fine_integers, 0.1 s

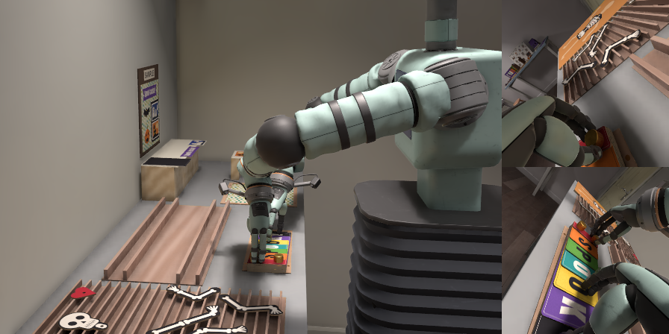R 364 -61 15, 3 6 -100, 39 92 7, 60, tips 13 4 104, 20 76 105, 5 76 105. L 392 109 31, 0 0 -100, 23 -97 0, 14, tips 11 -27 104, 20 -55 106, 5 -52 105. Base. Camera 317 1202 505, 8 -97 -25, -100 -9 2
36409,-6119,1547,6306,30571,1017,5983,1267,387,10429,1954,7625,10504,539,7635,10493,39243,10948,3094,31176,3647,-54,1412,1132,-2709,10432,2006,-5542,10565,537,-5222,10513,0,0,0

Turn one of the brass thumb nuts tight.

36414,-6179,685,6354,30612,888,5914,1368,494,10439,2055,7540,10607,539,7835,10693,39312,10996,3062,31397,-317,-74,1080,1196,-2838,10355,1982,-5292,10542,548,-5066,10408,-2,-13,-2
